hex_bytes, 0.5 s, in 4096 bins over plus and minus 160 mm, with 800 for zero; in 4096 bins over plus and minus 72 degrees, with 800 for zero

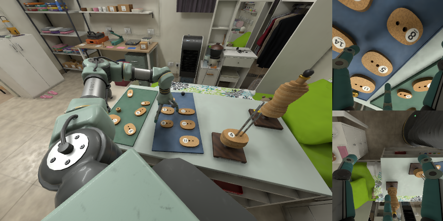R 569 115 -11, 0 100 0, -73 0 68, 142, tips 0 -82 147, 71 41 147, -71 41 147. L -7 502 498, 1 100 1, -47 1 -88, 142, tips 0 112 126, 66 -38 146, -66 -38 146. Base. Head 43 45. Camera 546, 0 71 71, 100 0 0

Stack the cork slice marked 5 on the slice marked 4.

8008008008008008000008008008008008008008008008008038048A0800800800000800800800800800800800800800800800800800800
